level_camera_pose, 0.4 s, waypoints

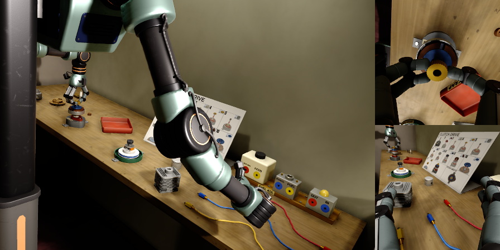R 180 461 924, -34 7 94, 93 -14 34, 126, tips 0 -75 146, 12 74 147, -12 74 147. L -442 497 1457, -1 100 0, 45 0 89, 20, tips 0 20 130, 12 -18 130, -12 -16 131. Base. Camera 599, 6 33 94, 99 -17 0
R545615481466507594593486534126t500500500i500500500m500500500 L389624614499600500545500589020t500500500i500500500m500500500 B500500500

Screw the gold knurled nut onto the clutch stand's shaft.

L390624615499600500540500592025t500503500i500497500m500496500
